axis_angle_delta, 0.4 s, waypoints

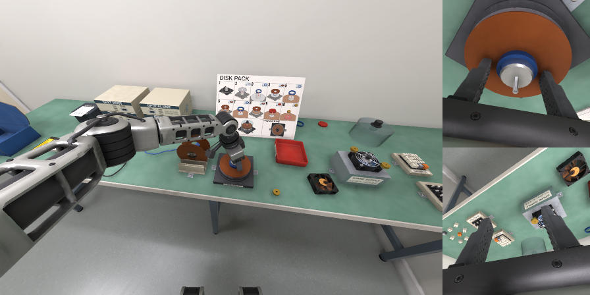R 235 -513 304, 26 -14 -96, 48 88 0, 64. L 503 -60 60, 8 -23 -97, 94 35 0, 64. Base. Head 0 46. Camera 121 0 533, 70 0 -72, 0 -100 0

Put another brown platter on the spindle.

right position: 0.0 0.0 0.0
left position: 0.0 0.0 3.1
base: 0.0 0.0 0.0
